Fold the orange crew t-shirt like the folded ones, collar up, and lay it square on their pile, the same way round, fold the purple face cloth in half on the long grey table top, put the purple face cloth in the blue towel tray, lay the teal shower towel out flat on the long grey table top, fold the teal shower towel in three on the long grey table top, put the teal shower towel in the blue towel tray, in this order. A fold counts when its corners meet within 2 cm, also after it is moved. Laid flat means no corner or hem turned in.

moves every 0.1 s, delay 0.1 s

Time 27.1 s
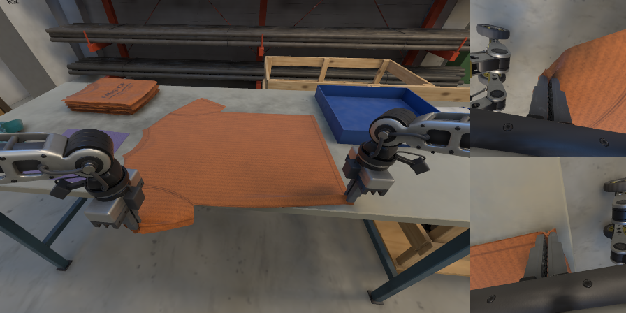C541 R577610332500600500493500400004e617531277 L444610312499600500508500600004e383536278 E506541

R500500493 L499501493
L500500498
hold
hold
hold
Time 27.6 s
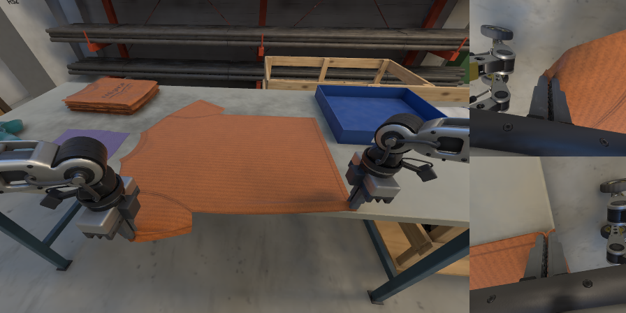C541 R576610329500600499492499400004e618530275 L444610309499600499508501600004e382536277 E506541

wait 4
R499500494e501496498 L500500495
R499500488 L499500489e495498494
R499499484 L498499484501500500500e495499490
R498500481 L499499481e494500489
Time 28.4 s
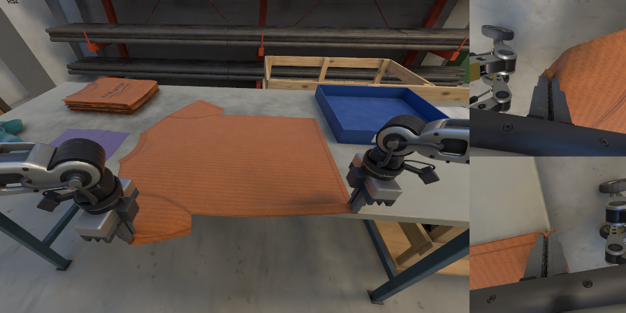C541 R576610326500600499493499400004e619529273 L443610306499600500508500600004e381536274 E506541

R498500480 L498500479
R498500481 L498499480
R499500484 L499499484
R499500489500501500500 L499500490500500499500
